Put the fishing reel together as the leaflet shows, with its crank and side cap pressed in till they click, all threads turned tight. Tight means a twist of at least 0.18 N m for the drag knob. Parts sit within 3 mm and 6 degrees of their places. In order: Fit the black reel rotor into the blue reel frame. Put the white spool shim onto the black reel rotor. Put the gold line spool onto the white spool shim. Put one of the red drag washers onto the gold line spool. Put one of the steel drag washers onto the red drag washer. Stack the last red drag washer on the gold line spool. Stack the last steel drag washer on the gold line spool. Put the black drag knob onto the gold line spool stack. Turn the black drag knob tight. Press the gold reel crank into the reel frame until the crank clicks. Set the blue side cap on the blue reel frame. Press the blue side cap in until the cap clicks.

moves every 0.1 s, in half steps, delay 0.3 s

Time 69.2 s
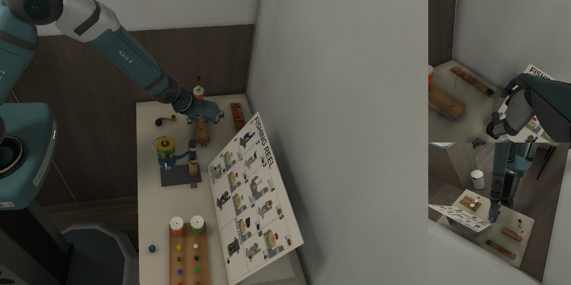C551 R500695433496598521599502511021t516522606i517571607m507543573e425574394

R579566561504502500500t500504499i500494499m500500499
R577568561506502498500t500499500i499500500m500501500
R571572559t500500501i500501500
R559576555504500498500t500499501
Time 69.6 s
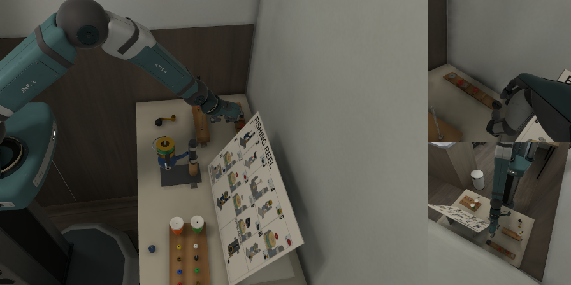C551 R519708446495597524599502511018t517524606i517570607m507543574e438593402

R542574550
R522560536502498498500
R506542522
R500522508
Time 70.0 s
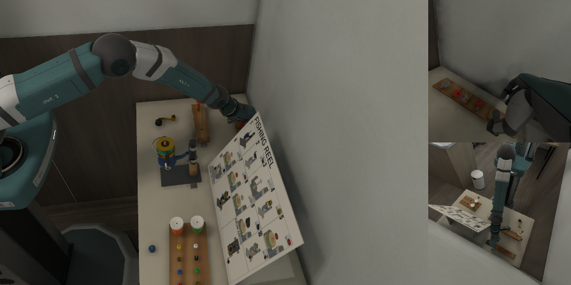C551 R534724460495596526599502511017t517524607i517569607m507544574e447618409

hold
hold
R502498500500500500500
hold
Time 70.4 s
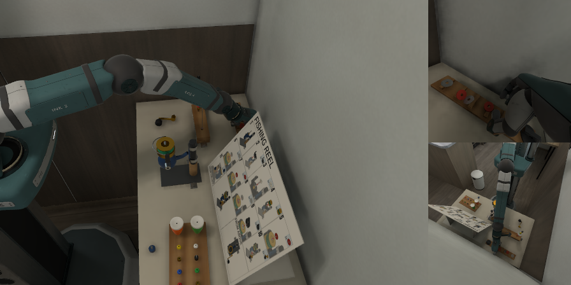C551 R536733465495596527599502512018t517524607i517569607m507544574e448631411

R500500500
R498502502
R498512512500498500500
R498524522500496500500
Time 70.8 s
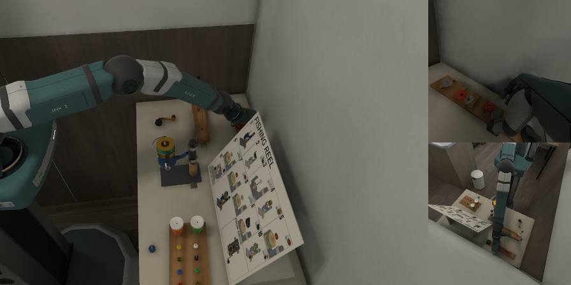C551 R537733465495596527599501512018t517524607i517569607m507544574e448631411

R498532520
R498530512
R500518504
hold
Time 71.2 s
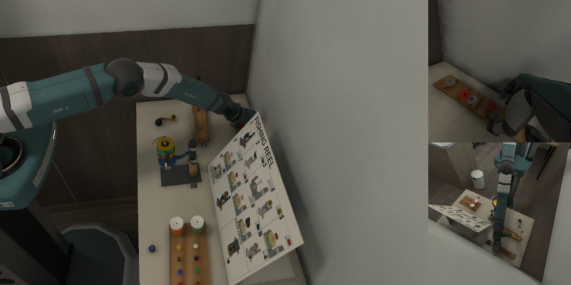C551 R536736468495596527599502514018t517524607i517569607m507544574e448635412

R500504500
hold
Rt501505500i501496500
hold
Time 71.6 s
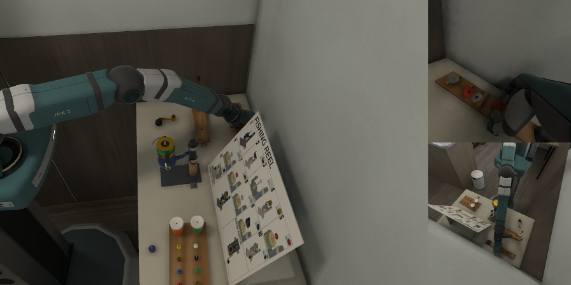C551 R536740469495596527599501514018t517524606i517569607m507544574e447640413

Ri500496500
Ri500496500
Ri500498500
Rt500502500i500501500
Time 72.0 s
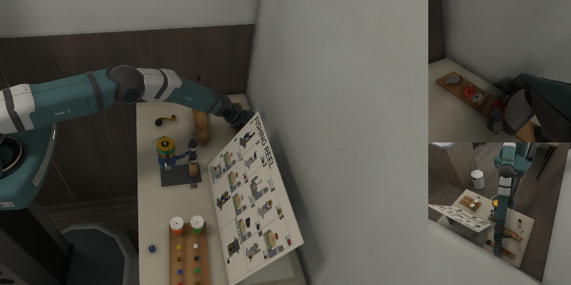C551 R536740469495596527599502514013t517527606i518566607m507544574e447640413

Rt500503500
Rt500504500
hold
hold
Rt499502500
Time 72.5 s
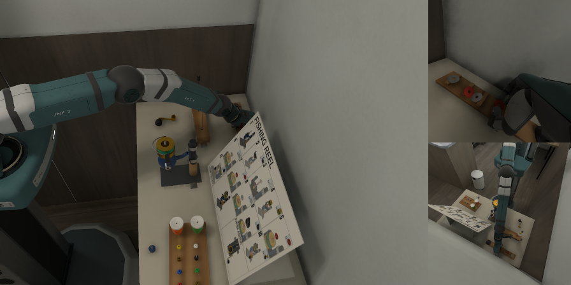C551 R536740469495596527599502514010t518530606i518566608m507544574e447640413

hold
Rt499498500i500499500
Rt500501499i501496499m500500499
Rt500504498i501494498m500500497
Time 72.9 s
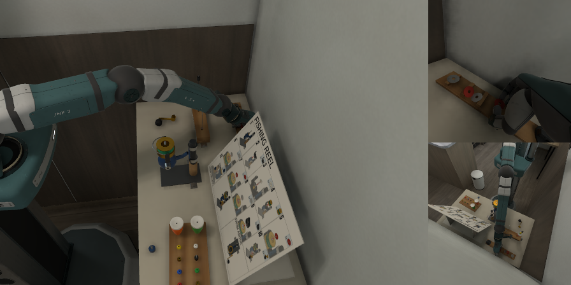C551 R536740469495596527599501514008t518532606i517566608m507544574e447640413

Rt500505498i501494497
R498500498t500506498i501493498m500500497
R500488500m500500497
R498472498t500505498i501495498m500500497
